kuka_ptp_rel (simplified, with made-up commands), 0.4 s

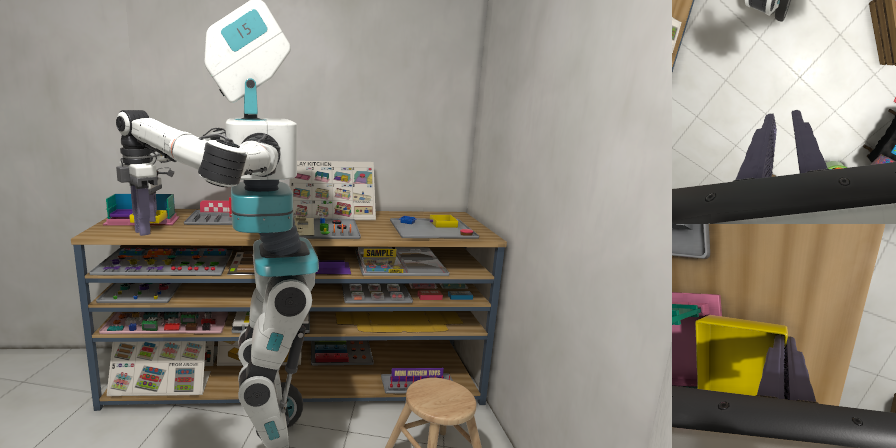R joints 81 68 -95 75 -90 76 18, 476 -510 58, 1 0 -100, 19 98 0, 2. L joints 102 76 -85 123 -78 102 -103, 350 332 240, 0 0 -100, -48 88 0, 22. Torso joints 386. Base. Camera 106 1538 565, -20 -95 -26, -98 20 2

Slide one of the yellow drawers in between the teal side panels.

R: PTP_REL {A1 -0.38, A2 0.07, A3 0.45, A4 -2.42, A5 1.21, A6 -0.13, A7 -2.76}
R: GRIP(0.4)
